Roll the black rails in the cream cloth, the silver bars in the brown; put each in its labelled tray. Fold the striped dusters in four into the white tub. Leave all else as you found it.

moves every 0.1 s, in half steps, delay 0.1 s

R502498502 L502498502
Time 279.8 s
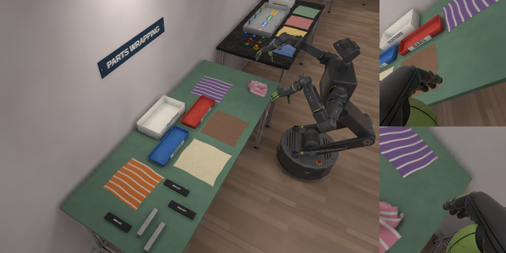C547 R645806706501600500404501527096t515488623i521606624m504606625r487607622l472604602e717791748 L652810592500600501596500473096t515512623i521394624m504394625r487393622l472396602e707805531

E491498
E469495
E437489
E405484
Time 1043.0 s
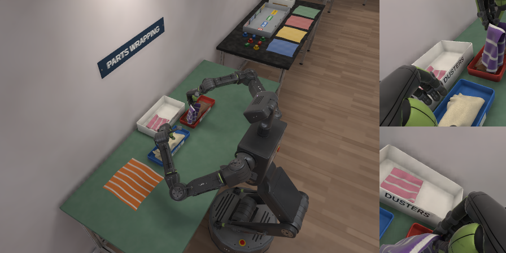C547 R500806577491599492418497557000t513535624i520549625m503550626r487548622l472549609e594767600 L472810519531589532538520409046t515484624i521422625m504422625r488422622l472420609e487808417

R503498489493500497500 L516484518504482488500
R502496492493502497500 L516484518505484490500
R503496489492502498500 L516484518505484490500
R503496489492502498500 L518486517505482490500
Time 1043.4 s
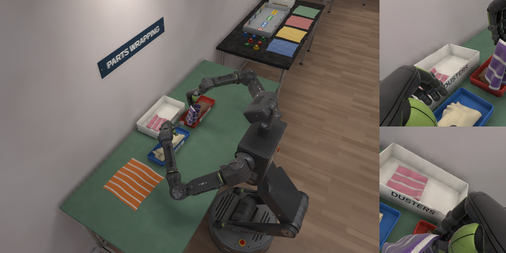C547 R500806574494599486419504558000t513535624i520549625m503550626r487548622l472549609e593767599 L475806524534585540552518417046t515484624i521422625m504422625r488422622l472420609e487809419

R503498489491502496500 L518484517505482490500
R501498490491500496500 L516484518504482491500
R501498490493500497500 L516484518504482491500
R501496490493502497500 L516484518505482490500
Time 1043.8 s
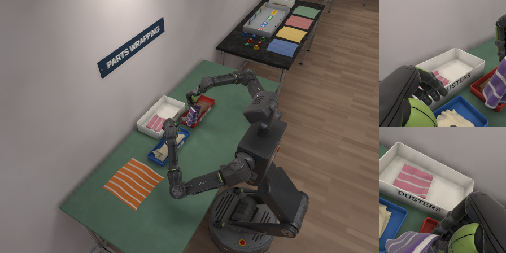C547 R500806572496598480419509558000t513535624i520549625m503550626r487548622l472549609e592768599 L478804528535581547563517425046t515484624i521422625m504422625r488422622l472420609e486809421

R503496489492502498500 L516484518505482490500
R503496489492502498500 L516484518505482490500
R503496489491502496500 L518484517505484490500
R503498489492502495500 L519484519505484490500
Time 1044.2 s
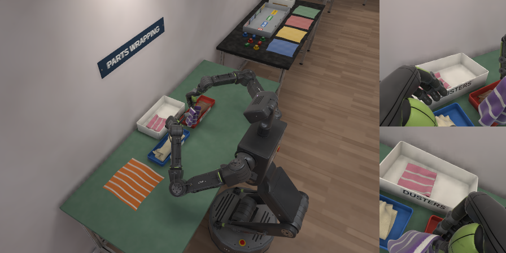C547 R501805570498597474420514559000t513535624i520549625m503550626r487548622l472549609e591768599 L482800532534576555574514435046t515484624i521422625m504422625r488422622l472420609e486809424

R501498490493500497500m502493497 L518484517505482490500
R501496490492500498500 L515486517504482491500
R502496492494502499500 L513488513503486493500
R503498493496502498500m501492496 L511492510503492493500
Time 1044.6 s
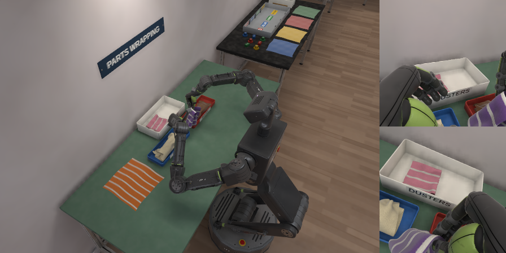C547 R501805568500595468421520558000t513535624i520549625m504550627r487548622l472549609e590768598 L485797537532572562583510445046t515484624i521422625m504422625r488422622l472420609e486810429

R502498496497500499500 L507496503502496496500e499494506
L502498499
hold
hold
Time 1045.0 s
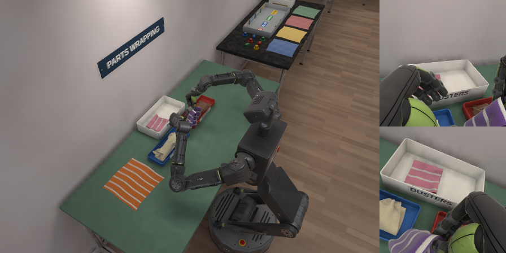C547 R501805567501594467421521558000t513535624i520549625m504550626r487548622l472549609e590768598 L486797538532570564585509448046t515484624i521422625m504422625r488422622l472420609e486809430

hold
hold
hold
hold
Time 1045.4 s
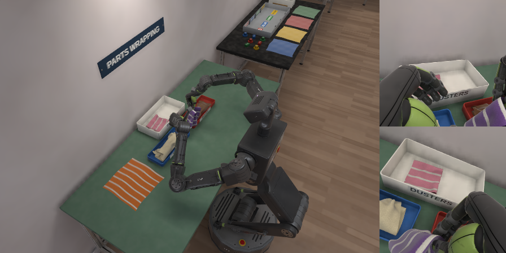C547 R501805567501594467421521558000t513535625i520549625m504550626r487548622l472549609e590768598 L485797538532570564585509448046t515484624i521422625m504422625r488422622l472420609e486809430

hold
hold
hold
hold
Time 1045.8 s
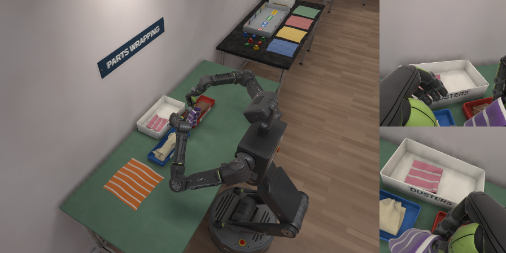C547 R501805567501594467421521558000t513535624i520549625m504550626r487548622l472549609e590768598 L485797538532570564585509448046t515484624i521422625m504422625r488422622l472420609e486809430

R502498496501504502500 L504498500500498500500t500504500i500496500m500496500r500496500l500496500
R502498496502510503500 L509500499502494499500
R501498494503514505500 L512500500503490498500
R503498493503518505500e502492499 L513502499505488497500t500501500
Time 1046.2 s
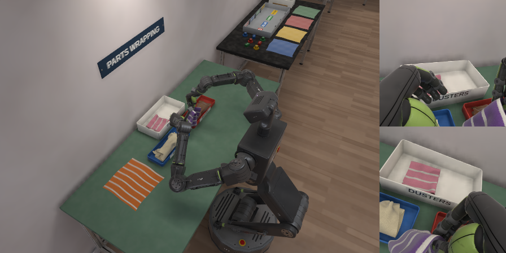C547 R500805567496595468425518564000t513535624i520549625m504550626r487548622l472549609e590768598 L487797538530569566587509452053t515487624i521419625m504419625r487418622l472417609e486810430

R503498493503518505500 L513504499506488499500
R500496493504518507500 L512504500506488499500
R502498492502520508500 L512502500507488496500
R502498492501520506500 L513504499507488496500
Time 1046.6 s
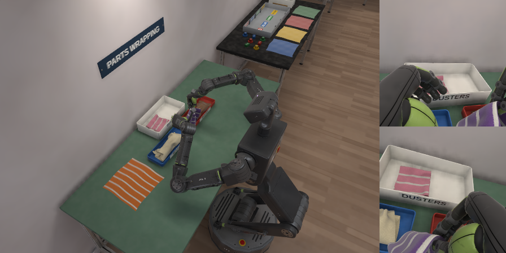C547 R500805566488595471433514573000t513535624i520549625m504550627r487548622l472549609e590767598 L488798538525566571591509459054t515488624i521419625m504419625r487418622l472416609e487813431

R502498492503518505500 L513502499505488497500
R502498492504518507500 L513502499505488497500
R500498493504520507500 L514504501505488497500
R502498492503520505500 L514504501506488499500
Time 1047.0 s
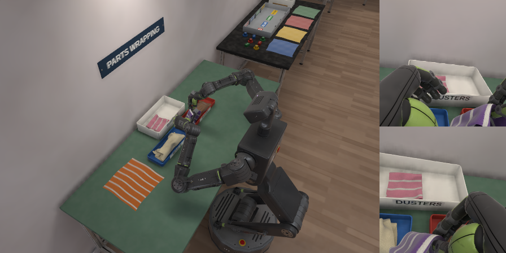C547 R500805565480595476444509582000t513535624i520549625m504550627r487548622l472549609e589766597 L491799538520562576595508468054t515488624i521419625m504419625r487418622l472416609e488816433

R502498492503518505500 L512502500506488499500
R500498493504518507500e489490493 L512502500505488497500
R502498492504518507500 L514502501505490497500
R503498493502518508500 L514502501506490499500
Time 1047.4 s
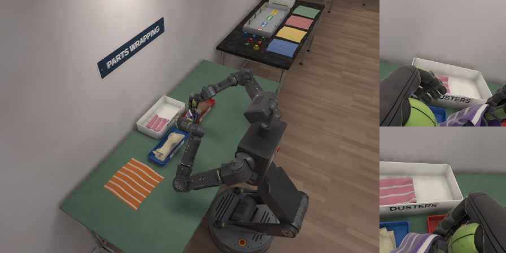C547 R500805564472594482456504590000t513535624i520549625m504550627r487548622l472549609e586764596 L493800539514558580597507477054t515488624i521419625m504419625r487418622l472416609e490819435

R502500492501520506500 L512504500505488497500
R500500493503518505500 L512502500505488497500
R501498494503514505500 L511500498505490497500
R501498494502510503500 L509500499503494498500
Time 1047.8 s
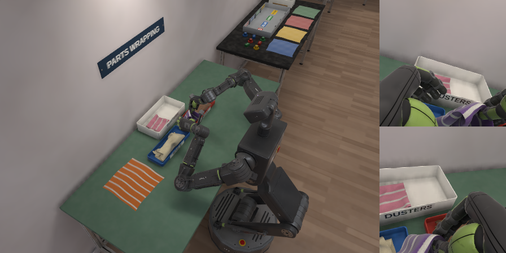C547 R499805562466593488469501595000t513535624i520549625m504550627r487548622l472549609e583763594 L495800539509554583599506486054t515488624i521419625m504419625r487418622l472416609e492822438

hold
hold
R502498499
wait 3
L501498497
hold
hold
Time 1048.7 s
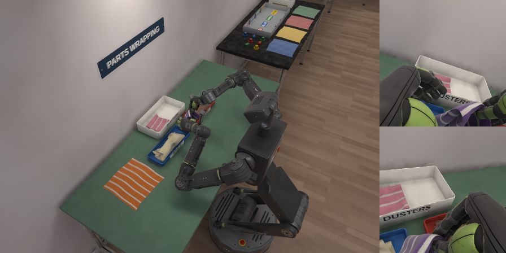C547 R499805562464593489472500596000t513535624i520549625m504550627r487548622l472549609e581763593 L496801539507554584599505488054t515488624i521419625m504419625r487418622l472416609e492823439

hold
L503502505500498500500
L505504511500494500500
L506508517498494501500
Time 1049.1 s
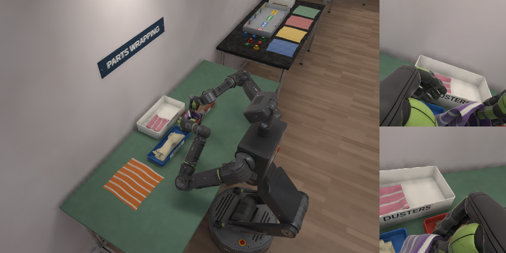C547 R499805562464593489472500596000t513535624i520549625m504550627r487548622l472549609e581763593 L496801540507554584599505489054t515488624i521419625m504419625r487418622l472416609e493823440

L509508523498494501500e503498528
L506510522498492501500
L505508520498492501500
L506508517500494500500
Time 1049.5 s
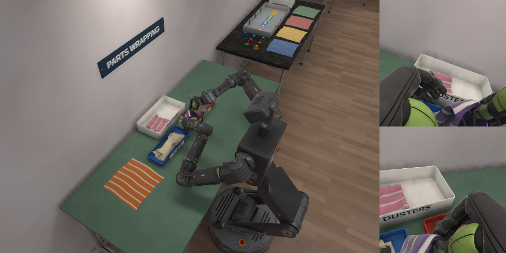C547 R499805562464593489472500596000t513535624i520549625m504550627r487548622l472549609e581763593 L497804545502555584600506494054t515488624i521419625m504419625r487418622l472416609e494823446

L505508516500494500500
L504508514
L501506513
L501506509
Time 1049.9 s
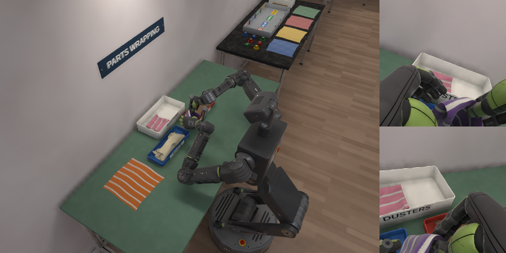C547 R499805562464593489472500596000t513535624i520549625m504550627r487548622l472549609e581763593 L497806549499555583600506498054t515488624i521419625m504419625r487418622l472416609e495824451

L500502504
hold
L502498499
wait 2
Lt500495500i500505500m500505500r500505500l500506500
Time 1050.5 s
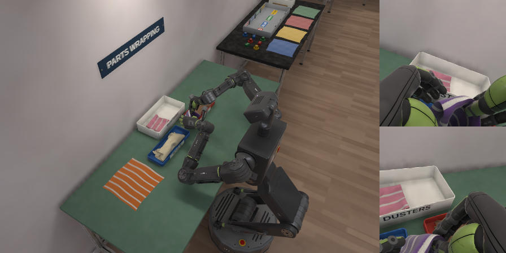C547 R499805562464593489472500596000t513535624i520549625m504550627r487548622l472549609e581763593 L497807550499555583600506498054t515488624i521419625m504419625r487418622l472416609e496825451

L501498497
Lt500495500i500505500m500505500r500505500l500506500
Lt500496500i500505500m500505500r500506500l500506500
Lt500496500i500504500m500505500r500506500l500506500
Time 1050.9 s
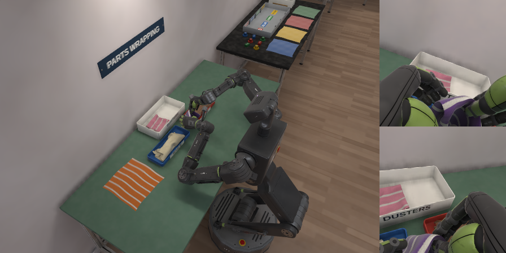C547 R499805562464593489472500596000t513535624i520549625m504550627r487548622l472549609e581763593 L497807550499555583600506498044t515483625i521424625m504424625r488423622l472423609e496825451

Lt500496500i500504500m500505500r500506500l500506500
Lt500496500i500504500m500505500r500506500l500506500
Lt500495500i500504500m500505500r500506500l501505500
Lt500495500i500504500m500505500r500506500l501505500
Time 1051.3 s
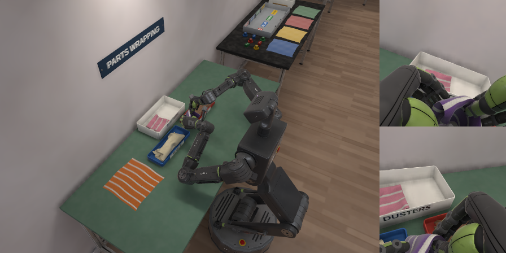C547 R499805562464593489472500596000t513535624i520549625m504550627r487548622l472549609e581763593 L497807550499555583600506498033t515478625i521429625m504430625r488431622l472431609e496825451

Lt500495500i500504500m500505500r500506500l500505500
Lt500495500i500504500m500505500r500506500l500505500
Lt500495500i500504500m500505500r500506499l500505500
Lt500495500i500504500m500505500r500506499l500505500
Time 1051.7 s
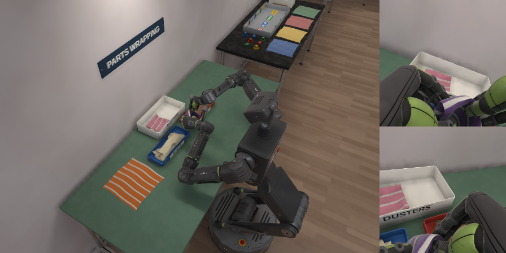C547 R499805562464593489472500596000t513535624i520549625m504550627r487548622l472549609e581763593 L497807550499555583600506498022t515472625i521434625m504436625r488439622l472437609e496825451

Lt500495500i500504500m500505500r500506500l500505500
Lt500495500i500504500m500505500l500505500
Lt500495500i500504500m500505500r500505500l500505500
Lt500495500i500504500m500505500r500506500l500505500
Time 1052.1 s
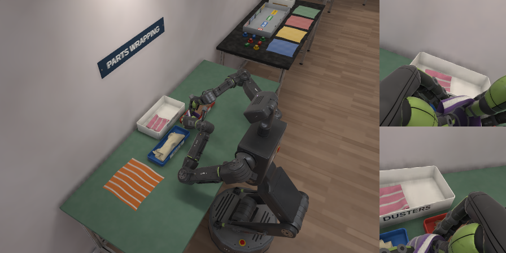C547 R499805562464593489472500596000t513535624i520549625m504550627r487548622l472549609e581763593 L497807550499555583600506498011t515467625i521439625m504442625r488445622l472443609e496825451

Lt499494500i500505500m500505500r500506500l500505500
Lt499494500i500505500m500505500r500505500l500505500
Lt500494500i500505500m500505500l500504500
Lt500492500i500506500m500506500
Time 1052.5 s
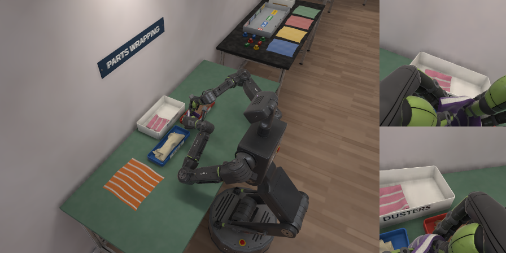C547 R499805562464593489472500596000t513535624i520549625m504550627r487548622l472549609e581763593 L497807550499555583600506498002t515462625i521443626m504447626r487452622l472449609e496825451

Li500507499m500506499
Lt500496498i500508498r500501500
Lt500493497m500505497
Lt501483495i499507497m500507496
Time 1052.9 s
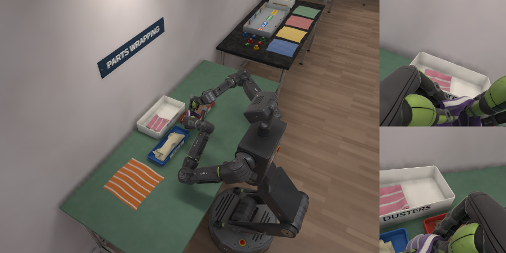C547 R499805562464593489472500596000t513535624i520549625m504550627r487548622l472549609e581763593 L497807550499555583600506498001t515463627i522446626m504448628r487453622l472451609e496825451

Lt502475493i499509497m500507496
Lt502471491i498511496m501508496
hold
hold
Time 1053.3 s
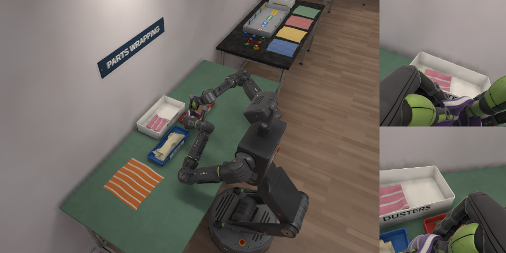C547 R499805562464593489472500596000t513535624i520549625m504550627r487548622l472549609e581763593 L497807550499555583600506498000t514461626i521445627m503447628r487453622l472451609e496825451

hold
Li500514495
hold
hold
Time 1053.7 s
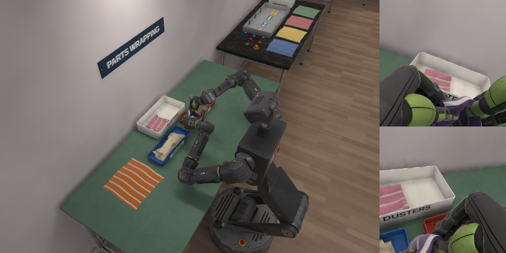C547 R499805562464593489472500596000t513535624i520549625m504550627r487548622l472549609e581763593 L497807550499555583600506498000t515460626i521445627m504447628r487453622l472451609e496825451

hold
hold
hold
R500498496501496502500 L498496497497504502500
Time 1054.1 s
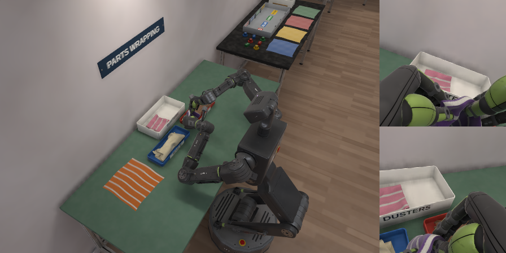C547 R499805562464593489472500596000t513535624i520549625m504550627r487548622l472549609e581763593 L497807550499555583600506498000t515461626i522445627m504447628r487453622l472451609e496825451

R496498493501492502500 L494496494495506503500
R493498493503488501500 L490496492493510504500
R492498491504484502500 L488496491491512505500
R491498489504480502500 L485494491491512505500
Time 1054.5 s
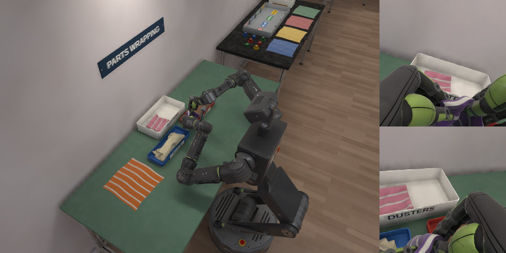C547 R498805561464593488465498594000t513535624i520549625m504550627r487548622l472549609e582764593 L495807549502559581599508492000t515461626i522445627m504447628r487453622l472451609e494823449

R491498489504480502500 L485492491491512505500
R492496491504482502500e507498503 L485494491491514505500e483478476
R492496491505482504500 L488494491491514505500
R491496489505480504500 L487494490493512507500
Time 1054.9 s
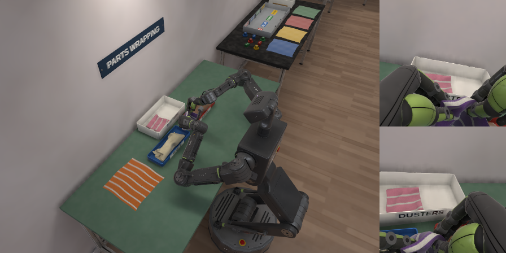C547 R496805559465592486451495587000t513535624i520549625m504550627r487548622l472549609e583764594 L492806547507564576598511481000t515461626i522445627m504447628r487453622l472451609e491819445

R491498489502480503500 L487494490493512507500
R491498489502482503500 L488494491491514505500
R492498491504482502500 L486494492491514505500
R492498491504482502500 L486494492491512505500
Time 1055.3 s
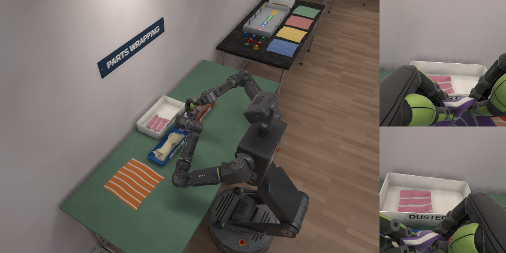C547 R493805557465592483439492579000t513535624i520549625m504550627r487548622l472549609e584765595 L489805545512570571595514471000t515461626i522445627m504447628r487453622l472451609e489816440

R492498491504482502500 L485494491491512505500
R491498489504482502500 L488494491493512507500
R491498489504480502500 L488494491493512507500
R491498489502480503500 L488496491491512505500
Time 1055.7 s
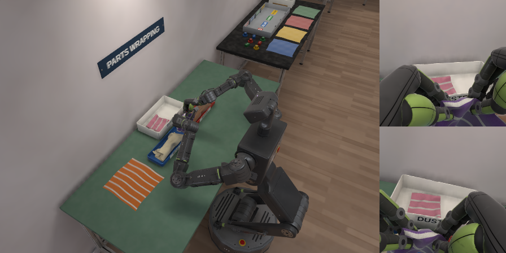C547 R491805555466592481429488569000t513535624i520549625m504550626r487548622l472549609e585767596 L486805543515575565591516461000t515461626i522445627m504447628r487453622l472451609e487812437

R492496491502482503500e504500502 L488494491491514505500
R492496491504482502500e503496501 L485494491490514506500
R492496491504482502500 L486494492490512506500
R491498489504482502500 L488496491491512505500
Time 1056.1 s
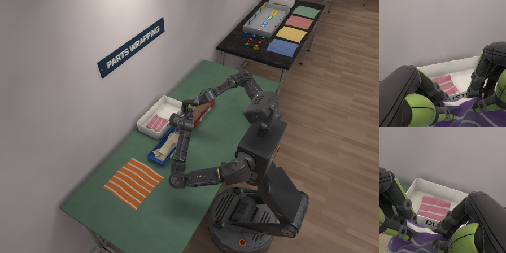C547 R489805553468592478420486558000t513535624i520549625m504550626r487548622l472549609e586767596 L482804542518580558585517451000t515461626i522445627m504447628r487453622l472451609e485808434

R492496491502482503500 L489494493493512507500
R493498493502484503500 L491494494494510506500
R495498496502490503500 L495496496497508502500
R500498496501496502500 L498498497
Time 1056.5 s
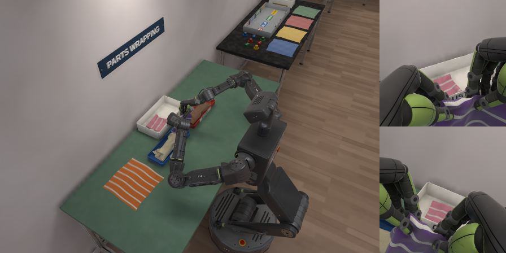C547 R487805551469592476414483547000t513535624i520549625m504550626r487548622l472549609e586768597 L480803540519583552580517443000t515461626i522445627m504447628r487453622l472451609e484805433

hold
hold
hold
hold
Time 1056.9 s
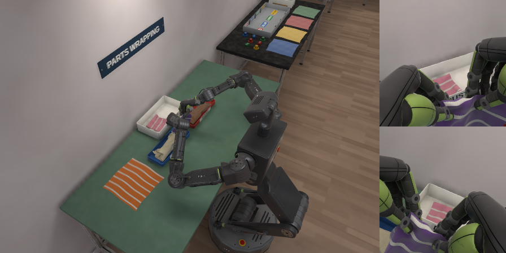C547 R487805551468592476413482546000t513535624i520549625m504550626r487548622l472549609e586768597 L480803540519583552580517442000t515461626i522445627m504447628r487453622l472451609e484805433

hold
hold
hold
L502498499498500501500
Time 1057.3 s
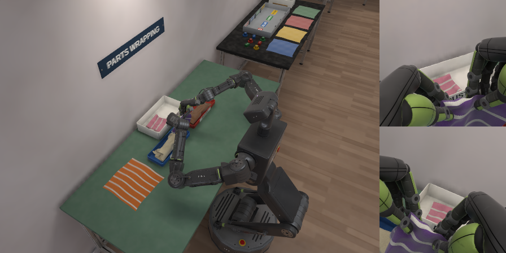C547 R487805551468592476413482546000t513535624i520549625m504550626r487548622l472549609e586768597 L480804540519583552580517443000t515461626i522445627m504447628r487453622l472451609e484805433

hold
hold
B500496500
B501484500
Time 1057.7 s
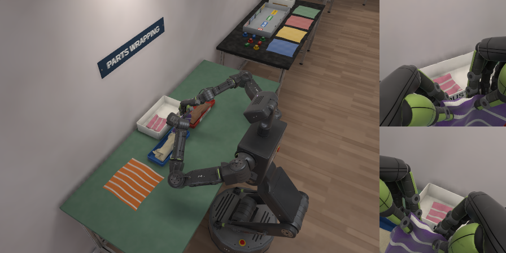C547 R487805551468592476413482546000t513535624i520549625m504550626r487548622l472549609e586768597 L480804540519584551580517442000t515461626i522445627m504447628r487453622l472451609e484805433

B501470500
R507498512 B501459500
B502455500
B502459500
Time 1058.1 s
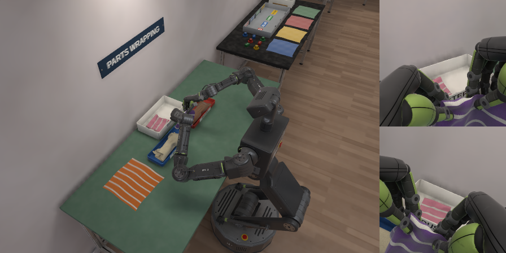C547 R494805564468592476413482547000t513535624i520549625m504550626r487548622l472549609e592769607 L487804552519584551580517442000t515461626i522445627m504447628r487453622l472451609e490805444

B501471500
B500487500
hold
hold
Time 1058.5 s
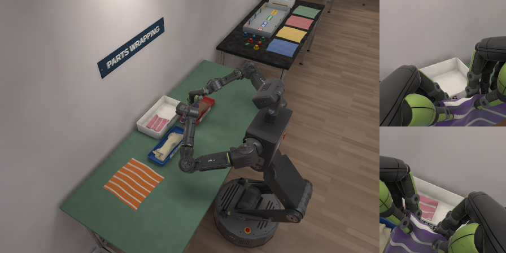C547 R499805573468592475413482546000t513535624i520549625m504550626r487548622l472549609e598768618 L492804562519584551580517442000t515461626i522445627m504447628r487453622l472451609e496805454

hold
R508500509500500500500
hold
R504498502
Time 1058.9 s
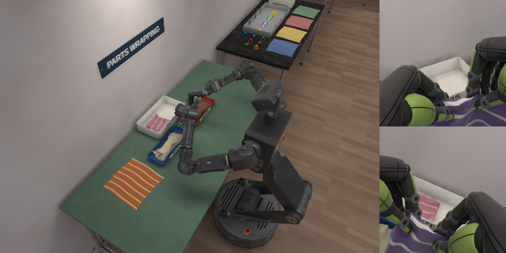C547 R499805572469592476413482546000t513535624i520549625m504550626r487548622l472549609e598768618 L491804561519584551580517442000t515461626i522445627m504447628r487453622l472451609e496805454

hold
hold
hold
hold
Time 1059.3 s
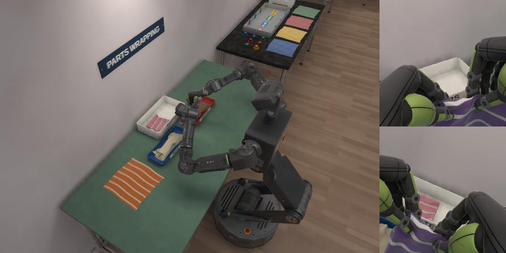C547 R499805572469592476413482546000t513535624i520549625m504550626r487548622l472549609e598768618 L492804561519584551580517442000t515461626i522445627m504447628r487453622l472451609e496805454

R499498506502500499500 L499498506
R496498512503500498500 L496500512502502499500
R492498517505500497500 L493502519503502498500
R488498522508500498500 L488502522503502498500
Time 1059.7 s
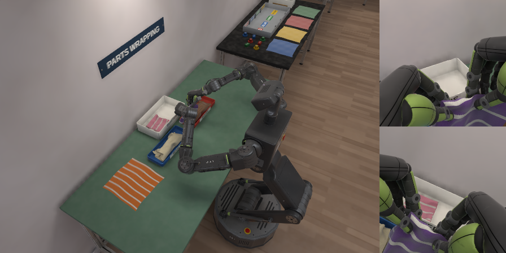C547 R498805574470593478413483546000t513535624i520549625m504550626r487548622l472549609e598768618 L491804563520583551580517442000t515461626i522445627m504447628r487453622l472451609e496805455

R489500523510500496500 L487500525503502498500
R489500523509500495500 L489500523503502498500
R489498523507500496500 L489500523504502500500
R488498522508500498500 L487502525504502500500
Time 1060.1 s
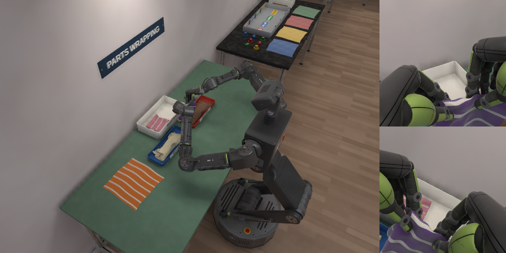C547 R495806580473595484412483545000t513535625i520549625m504550626r487548622l472549609e596768617 L488804569522582553579517441000t515461626i522445627m504447628r487453622l472451609e497806459

R488498522508500498500 L487502525503502498500
R489498523508500498500 L488500522503502498500
R490498518507498496500 L492500517
R495498510505498497500 L495500510502502499500
